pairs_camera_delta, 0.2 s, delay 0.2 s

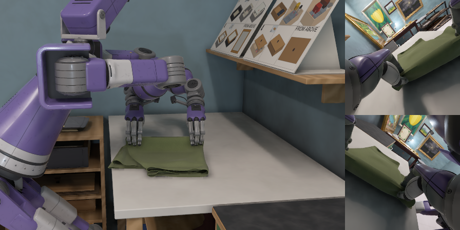R -120 93 1471, 0 100 -5, 3 -5 -100, 4, tips 16 33 125, 20 52 126, 4 51 126, -13 48 122. L 71 94 1475, 0 100 -6, -2 6 100, 4, tips 15 -31 125, 17 -50 125, 4 -49 125, -13 -48 122. Base. Camera 463, 1 -98 -22

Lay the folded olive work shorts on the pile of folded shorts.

R: position x=+0 y=-28 z=-10 rotation rx=+2.6 ry=+0.1 rz=+0.4 grip=-4 thumb thumb_x=+2 thumb_y=+25 thumb_z=-9 index index_x=+0 index_y=-14 index_z=-6 middle middle_x=+0 middle_y=-7 middle_z=-4 ring ring_x=+0 ring_y=-1 ring_z=-1 | L: position x=+2 y=-28 z=-9 rotation rx=+3.5 ry=+0.0 rz=-0.1 grip=-4 thumb thumb_x=+2 thumb_y=-23 thumb_z=-8 index index_x=+2 index_y=+14 index_z=-6 middle middle_x=+1 middle_y=+5 middle_z=-3 ring ring_x=+0 ring_y=+1 ring_z=-1 | base forward=+0 left=+0 turn_left=+0.0
